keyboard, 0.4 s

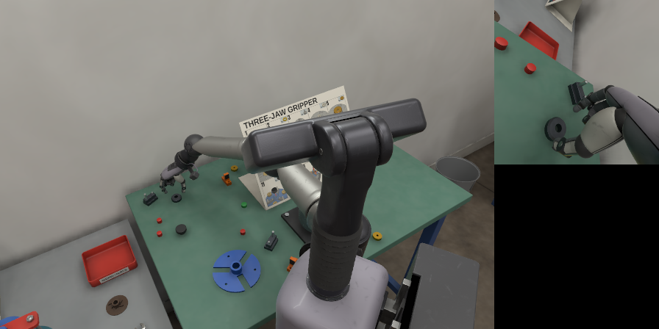R -292 827 867, 0 100 0, -100 0 -1, 31, tips 12 10 105, 13 69 105, 5 37 63, -8 34 56. Base. Camera 1721, -3 64 77, 100 5 0

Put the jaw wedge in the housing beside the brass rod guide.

> d2 f8
